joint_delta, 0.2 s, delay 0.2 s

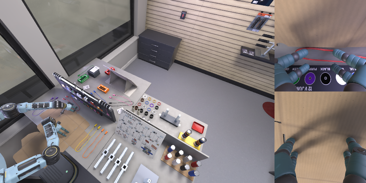R joints 63 22 -88 93 64 -83 -27, 431 -35 795, 1 0 -100, -15 99 0, 112, tips 19 -66 131, 19 67 131, -19 66 131, -19 -65 131. L joints 71 6 -94 43 58 -52 -41, 675 73 795, 47 -1 -88, 2 100 0, 48, tips 19 32 116, 19 -32 115, -19 -32 115, -19 32 116. Torso joints 693. Base. Camera 481 -839 1930, 53 31 -79, 53 -85 3

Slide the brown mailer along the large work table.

R491513490530492505488489t500503501i500494502m500497501r500503501 L500499500499501499499501t500501500i500500500m500500500r500500500 B500500500
